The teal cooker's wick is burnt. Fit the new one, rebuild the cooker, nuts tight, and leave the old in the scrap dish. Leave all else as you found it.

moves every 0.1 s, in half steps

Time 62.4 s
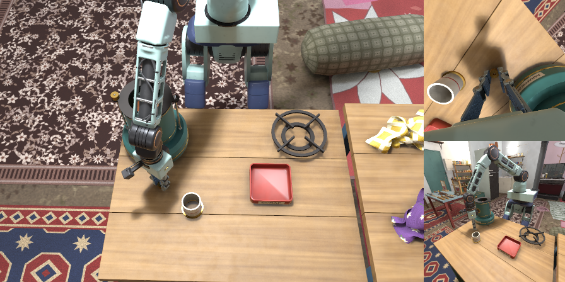C559 R451775379500600500420500560022e470637430

R500512502
hold
R500500500
hold
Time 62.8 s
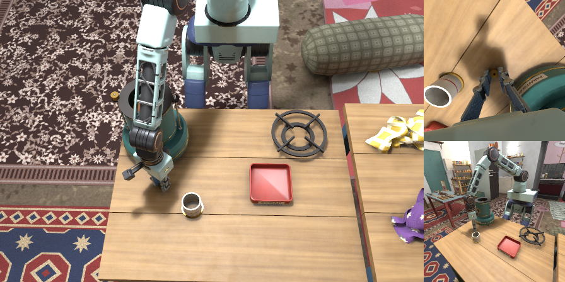C559 R451777379499600500420500560022e470638430

R500500500500502500514
hold
R500500500500500500500
hold
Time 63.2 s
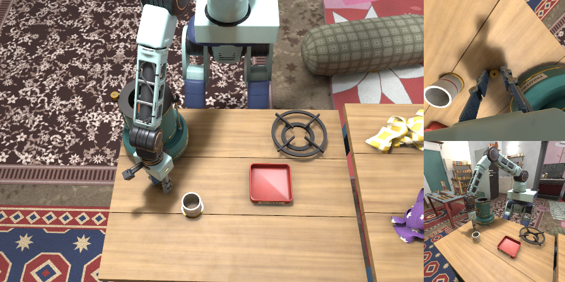C559 R451777379499600500420500561036e470638430

R500498500
R500482500
R500462500500502500500
R500434500500514500500e504456524
